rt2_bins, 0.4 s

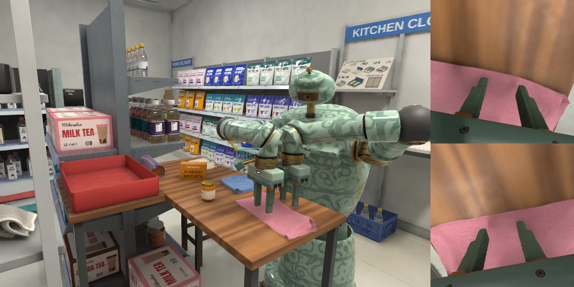R 573 74 38, 0 0 -100, -23 -97 0, 43. L 476 102 38, 0 0 -100, 24 97 0, 43. Base. Camera 1176 509 374, -67 -72 -20, -74 68 2

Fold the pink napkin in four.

0 128 129 113 128 128 128 156 128 127 113 128 128 128 155 128 128 128
